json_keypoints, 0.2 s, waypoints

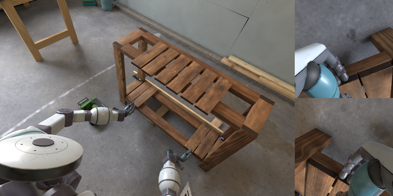R 985 -357 179, 98 -20 2, 0 -13 -99, 30, tips 21 32 153, 30 83 154, 6 83 154. L 990 336 180, 98 21 -2, 0 7 100, 30, tips 21 -32 153, 30 -83 155, 6 -83 154. Base. Camera 337 -342 1585, 47 36 -80, 67 -74 6
{"right": {"points": [867.1, -332.7, 176.3, 984.7, -353.4, 204.1, 984.6, -359.8, 154.2], "thumb": [21.1, 32.3, 153.0], "index": [30.2, 83.1, 154.3], "middle": [5.7, 82.8, 154.4]}, "left": {"points": [872.7, 311.3, 181.8, 990.1, 338.0, 204.8, 989.9, 334.5, 154.4], "thumb": [21.2, -32.3, 153.1], "index": [29.8, -83.1, 154.5], "middle": [6.1, -83.2, 154.4]}, "base": [0.0, 0.0, 0.000]}

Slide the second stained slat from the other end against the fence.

{"right": {"points": [869.7, -333.1, 175.6, 987.3, -354.0, 203.5, 987.1, -360.5, 152.9], "thumb": [21.0, 32.4, 153.1], "middle": [5.7, 84.1, 154.8]}, "left": {"points": [877.2, 310.8, 181.0, 994.3, 338.2, 207.4, 994.5, 334.6, 151.8], "thumb": [21.1, -32.4, 153.1], "index": [29.7, -83.7, 154.6], "middle": [5.0, -93.5, 158.2]}, "base": [0.1, 0.0, 0.000]}
